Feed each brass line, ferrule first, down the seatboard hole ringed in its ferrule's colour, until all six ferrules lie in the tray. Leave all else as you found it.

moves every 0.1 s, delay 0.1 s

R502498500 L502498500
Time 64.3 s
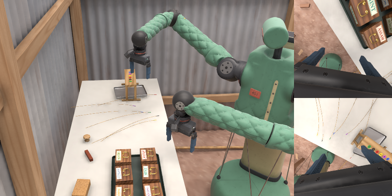C529 R490683645500600500424500565110e545627759 L536702508500600500424500565110e654670468

R502496500 L502497500
R501492500e494497496 L501492500e495496503
R501485501e494490496 L501485500e495489503
R502478501e493485496 L502478500e495484503
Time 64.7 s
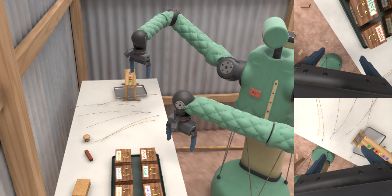C529 R490680645500600500424500565110e545624759 L536699508500600500424500565110e654667468

R502474501e493483496 L502474501e495481503
R502474500e493482496 L501474500e495480503
R501477500e493482496 L501477500e495481503
R501478500e493482496 L501479500e495481502
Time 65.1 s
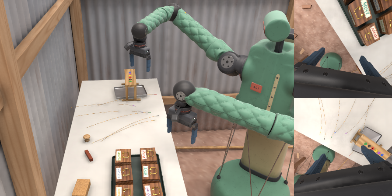C529 R490670645500600500424500565110e545615759 L536689508500600500424500565110e654657468

R501478500e493482496 L501478500e495481502
R502478500e493483496 L502478500e495482502
R502477501e493482496 L502477501e495481502
R502476501e494481496 L502476501e495480503
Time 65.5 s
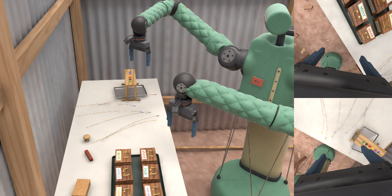C529 R490661645500600500424500565110e545606759 L536680508500600500424500565110e654648468

R502477500e493483496 L502478500e495482503
R502477500e493483496 L501478500e495482503
R501479500e493483496 L501479500e494482503
R501479501e493484496 L501479500e495483503
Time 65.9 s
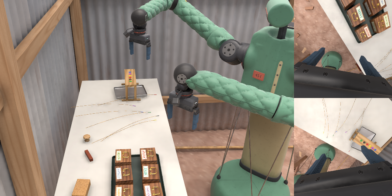C529 R490652645500600500424500565110e545597759 L536671508500600500424500565110e654639468

R502479501e493484496 L502480500e495484503
R502482500e492484496 L502482500e495484502
R502489500e492489496 L502489500e495490502
hold
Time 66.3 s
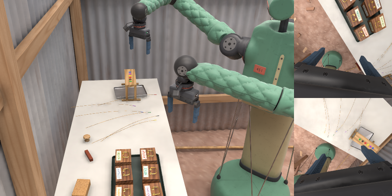C529 R490645645500600500424500565110e545590759 L536664508500600500424500565110e654632468

hold
hold
hold
L502497501
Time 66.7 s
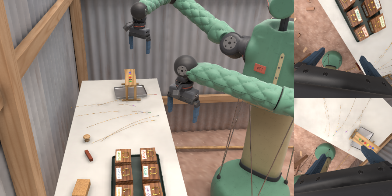C529 R490646645500600500424500565110e545590759 L536665508500600500424500565110e654632468

R502503500500502500460
R501514498500506500460
R499527495500510500460
R497538493500514501460
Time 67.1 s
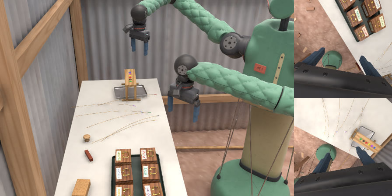C529 R489652644501600500429500571070e544590758 L536664508500600500424500565110e654632468

R497544492500516501460
R497547492500517500460
R497546492499517500465
R497547493499517501500
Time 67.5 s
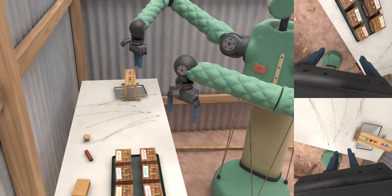C529 R487673640501600500449500586012e537594754 L536665508500600500424500565110e654632468

R498546493500517501500
R498547492500517500500
R497547491500517500500
R496547492500517501500
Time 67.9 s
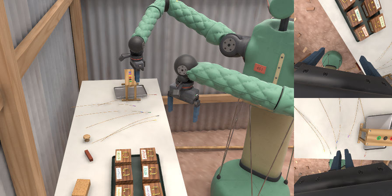C529 R485694636500600500472500596012e529603750 L536664508500600500424500565110e654632468

R496547492499517501500
R497548492499518500500
R497545493500517500500
R498542493500515501500
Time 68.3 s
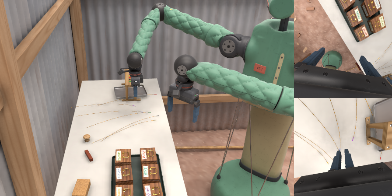C529 R483715633501600500498500600012e522619747 L536665508500600500424500565110e654632468

R498537494500513501500
R498526496500510501500
R500515498500506501500
R501505499
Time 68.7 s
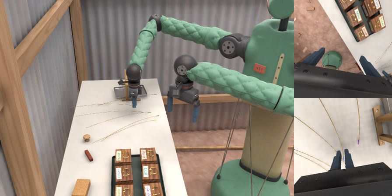C529 R482728631500600500513500599012e518633746 L536665508500600500424500565110e654632468

R502500500499501500500
hold
R501497501500500500500
hold
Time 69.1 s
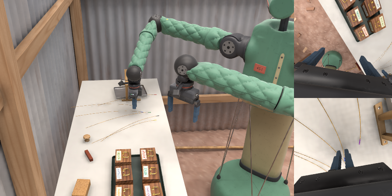C529 R482728631500600500514500599012e518633746 L536664508500600500424500565110e654632468

hold
R501506500
R502514499
R502515499
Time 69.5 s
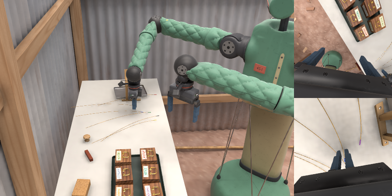C529 R482731630500600500514500599012e518637746 L536664508500600500424500565110e654632468

R501510500
R501504501
hold
hold
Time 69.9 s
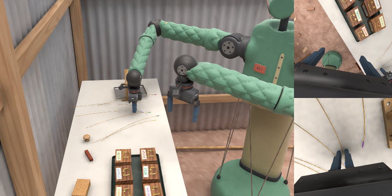C529 R482735630500600500514500599012e518640745 L536664508500600500424500565110e654632468

R501498501500500501497
hold
R501498501500500500500
R501498500500500500497
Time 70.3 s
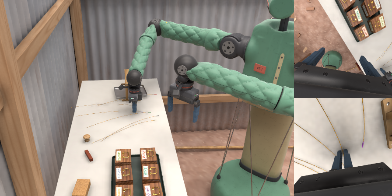C529 R482735630500600500514500599008e518639745 L536664508500600500424500565110e654632468

hold
R502498501500500500497
hold
hold
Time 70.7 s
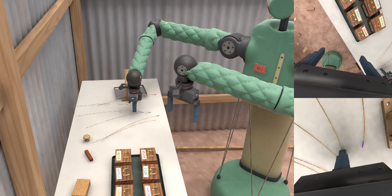C529 R482735630500600500514500599000e518640745 L536664508500600500424500565110e654632468

R501498501
R501496506500499500500
R500494511500497500500
R500495512500496501500
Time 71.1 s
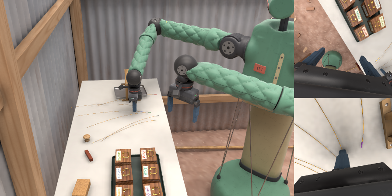C529 R482734632500600500512500599000e518634746 L536665508500600500424500565110e654632468

R501498509500496501500
R502499505
hold
hold
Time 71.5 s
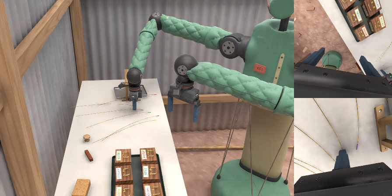C529 R482734635499600500509500600000e519629746 L536664508500600500424500565110e654632468

R501498501
hold
hold
hold
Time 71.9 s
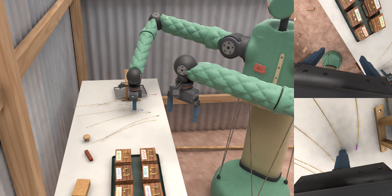C529 R482734635499600500509500600000e519629746 L536664508500600500424500565110e654632468

hold
hold
R501498501500500500512
hold
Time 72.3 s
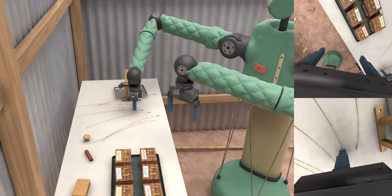C529 R482734635500600500509500600000e519629746 L536664508500600500424500565110e654632468

hold
R501498500
R503497500
R509491500
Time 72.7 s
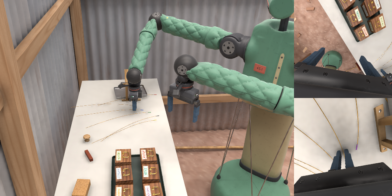C529 R482734635500600500509500600012e519629746 L536664508500600500424500565110e654632468

R514485499500501500500e500495500
R514484499500502500500
R512488499
R507493500
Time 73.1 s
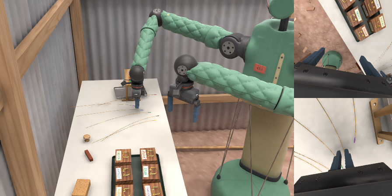C529 R487729634500600500511500599012e520622746 L536664508500600500424500565110e654632468

hold
R501498501
hold
hold
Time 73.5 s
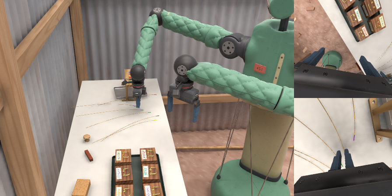C529 R487728634500600500511500599012e520622746 L536665508500600500424500565110e654632468

hold
R502497501
R503496501
hold
hold
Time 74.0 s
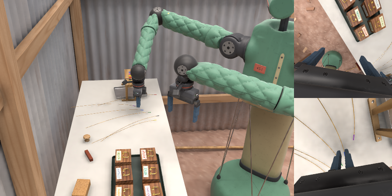C529 R488728634500600500511500599012e520621746 L536664508500600500424500565110e654632468

hold
R505507501499502500500
R507515501499503500500
R506516501500502500500
R504511500500501500500
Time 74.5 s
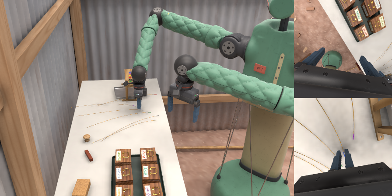C529 R489732634500600500513500599012e519624746 L536664508500600500424500565110e654632468

R503506500
hold
hold
R502499500500500500497
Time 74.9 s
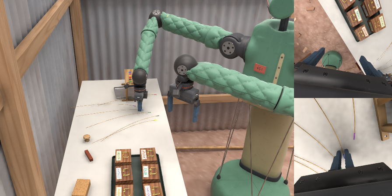C529 R490735634500600500514500599012e519625746 L536664508500600500424500565110e654632468

hold
hold
R501499500499500500497
hold
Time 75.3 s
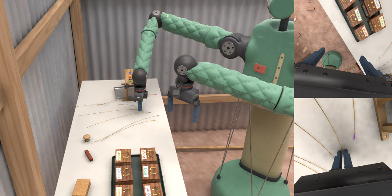C529 R490735634500600500514500599002e519625746 L536664508500600500424500565110e654632468

hold
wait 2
R497488501500500503500
R492475503501499506500
R487461506501498509500
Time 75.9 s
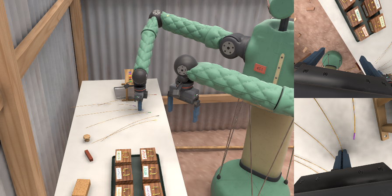C529 R488730635496600500514500599003e520621746 L536665508500600500424500565110e654632468

R484455509501497511500
R481451514501497513500
R480454519501497513500
R478456525501497514500
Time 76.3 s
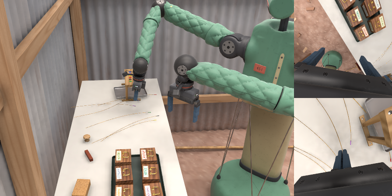C529 R481714639481598501510501600002e528599747 L536664508500600500424500565110e654632468

R478461529501497513500
R479465532501497513500
R479469535501497513500
R480472539501497513500
